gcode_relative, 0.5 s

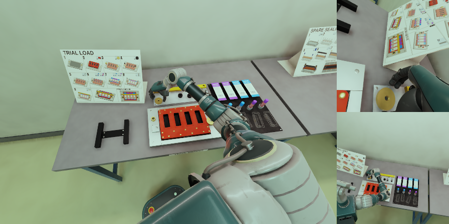R 596 -246 912, 0 0 -100, 78 63 0, 55, tips 15 12 125, 24 81 126, 6 82 125, -10 40 66, -21 39 59. Base. Head -30 56. Camera 115 -40 1540, 48 -28 -83, -50 -87 0

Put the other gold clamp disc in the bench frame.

G91 G1 X-0.7 Y0.0 Z-12.5 A0.0 B0.0 C0.0 S50.9
M100 (thumb) -0.2 4.1 0.0
M100 (index) 0.0 -3.0 0.0
M100 (middle) 0.0 -3.1 -0.1
